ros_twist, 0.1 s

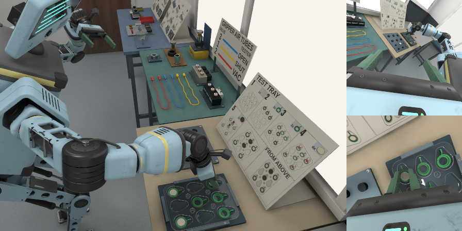R 586 -554 28, 39 -17 -91, -38 -92 1, 24. L 396 112 297, 30 -89 -35, -84 -42 34, 110. Base. Camera 238 -961 735, 33 70 -63, 91 -42 0

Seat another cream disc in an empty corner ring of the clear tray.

right_twist: {linear: {x: 0.003, y: -0.002, z: -0.004}, angular: {x: 0.03, y: -0.01, z: 0.00}}
right_gripper: {position: 0.038}
left_twist: {linear: {x: 0.000, y: 0.000, z: 0.000}, angular: {x: 0.00, y: 0.00, z: 0.00}}
left_gripper: {position: 0.110}
cmd_vel: {linear: {x: 0.000, y: 0.000}, angular: {z: 0.00}}
